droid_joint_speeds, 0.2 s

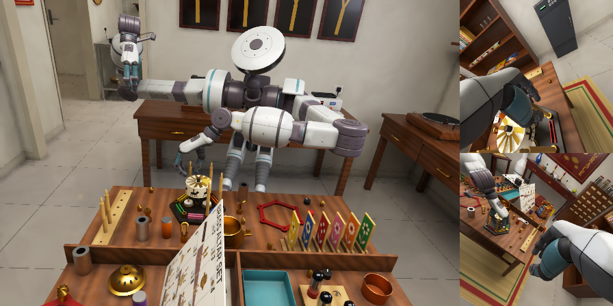R joints 9 80 82 125 108 -102 13, 422 -477 1154, 0 0 -100, 94 34 0, 24, tips 21 35 153, 30 80 155, 6 81 154. L joints 130 26 -91 122 69 -59 39, 576 -167 882, 3 0 -100, -45 89 -1, 25, tips 22 -37 153, 30 -81 154, 6 -82 154. Torso joints 274. Base. Camera 1547 155 1475, -88 -15 -44, -21 97 8

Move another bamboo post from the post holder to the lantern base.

[0.00, 0.00, 0.00, 0.00, 0.00, 0.00, 0.00, 0.79, 0.000, 0.000, 0.000, 0.000, 0.000, 0.000, 0.000, 0.000, 0.000, 0.09, 0.00, 0.06, -0.01, 0.12, -0.04, -0.02, 0.80, 0.000, 0.000, 0.000, -0.005, 0.007, -0.001, 0.000, 0.005, 0.002, -0.001, 0.000, 0.000, 0.00]
